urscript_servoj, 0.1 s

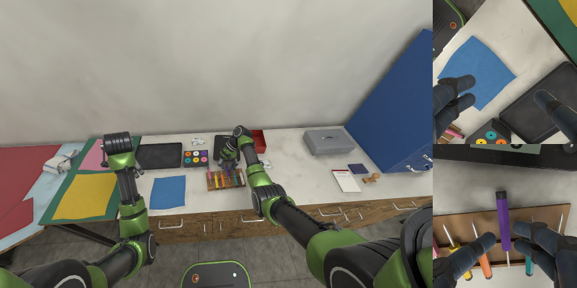R joints -5 33 59 41 -101 101, 608 -105 894, -22 -2 -97, 7 -100 0, 18, tips 0 -19 145, 12 17 146, -12 17 146. L joints 9 15 121 -20 -100 -158, 528 333 1069, -1 0 -100, 75 66 0, 66, tips 0 42 145, 12 -41 146, -12 -41 146. Torso joints 688. Base. Camera 113 -5 1690, 65 -4 -76, -7 -100 0
servoj([-0.0840, 0.5808, 1.0332, 0.7163, -1.7603, 1.7576]) # right
rq_move(218) # right
set_thumb([0.000, -0.019, 0.145]) # right
set_index([0.012, 0.017, 0.146]) # right
set_middle([-0.012, 0.017, 0.146]) # right
servoj([0.1635, 0.2547, 2.1113, -0.3531, -1.7394, -2.7606]) # left
rq_move(122) # left
set_thumb([0.000, 0.042, 0.145]) # left
set_index([0.012, -0.041, 0.146]) # left
set_middle([-0.012, -0.041, 0.146]) # left
set_torso([0.688])
set_base([0.000, 0.000, 0.0000])

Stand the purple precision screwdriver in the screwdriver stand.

servoj([-0.0850, 0.5618, 1.0156, 0.7119, -1.7324, 1.7343]) # right
rq_move(217) # right
set_index([0.012, 0.018, 0.146]) # right
set_middle([-0.012, 0.018, 0.146]) # right
servoj([0.1634, 0.2551, 2.1100, -0.3532, -1.7388, -2.7603]) # left
set_base([0.000, 0.000, -0.0002])
